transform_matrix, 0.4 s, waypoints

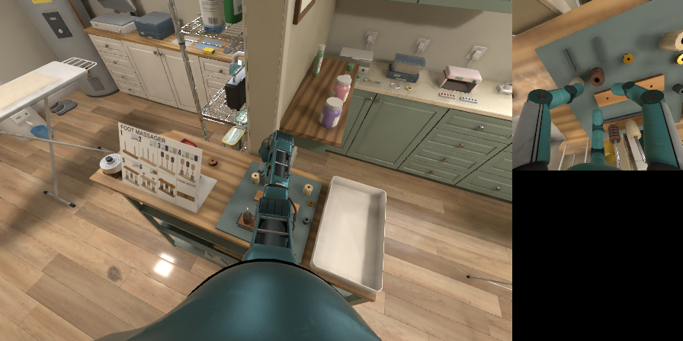R 663 16 139, 0 0 -100, -90 -43 0, 49, tips 0 -33 152, 28 16 152, -29 17 152. Base. Camera 104 9 852, 60 7 -79, 12 -99 0
matrix: 0.427 -0.904 0.001 0.663 -0.904 -0.427 0.004 0.016 -0.003 -0.003 -1.000 0.139; gripper: 0.049; thumb: 0.000 -0.033 0.152; index: 0.028 0.016 0.152; middle: -0.029 0.017 0.152
base: 0.000 0.000 0.000

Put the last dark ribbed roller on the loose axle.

matrix: 0.427 -0.904 0.002 0.663 -0.904 -0.427 0.004 0.016 -0.003 -0.004 -1.000 0.111; thumb: 0.000 -0.032 0.152; middle: -0.028 0.016 0.152
